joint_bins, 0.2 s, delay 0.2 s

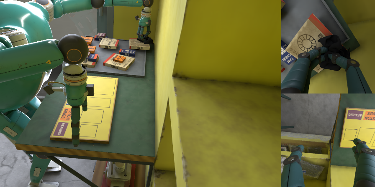R joints 130 127 -90 110 105 -102 -79, 340 -522 165, 0 -1 -100, 0 100 -1, 126, tips 0 -75 146, 12 74 147, -12 74 147. L joints 107 64 -70 52 -88 94 50, 650 385 64, 0 0 -100, 79 62 0, 0, tips 0 5 141, 12 -8 145, -12 -7 145. Torso joints 377. Base. Camera 422 -1063 654, 14 81 -57, 99 -11 9

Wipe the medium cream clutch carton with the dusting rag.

128 128 128 127 128 128 128 255 128 128 128 128 128 128 128 128 128 120 147 131 164 132 125 144 0 128 128 128 128 128 128 128 128 128 128 128 128 128
